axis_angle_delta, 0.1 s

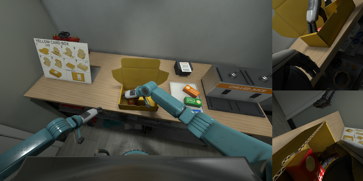R 498 31 792, 34 -2 -94, 7 100 0, 57, tips 15 11 124, 21 82 125, 4 83 125. L 345 237 795, 12 -7 -99, -86 49 -14, 64, tips 15 -7 124, 21 -87 125, 4 -86 125. Base. Head 0 54. Camera 123 0 1407, 58 0 -81, 0 -100 0

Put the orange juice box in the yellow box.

right position: 0.0 0.0 1.1; gripper: 5.9; thumb: 0.0 -0.2 0.0; index: 0.0 0.2 0.0; middle: 0.1 0.2 0.0
left position: 0.0 0.0 0.0; gripper: 6.4; thumb: 0.0 0.0 0.0; middle: 0.0 0.0 0.0
base: 0.0 0.0 0.0
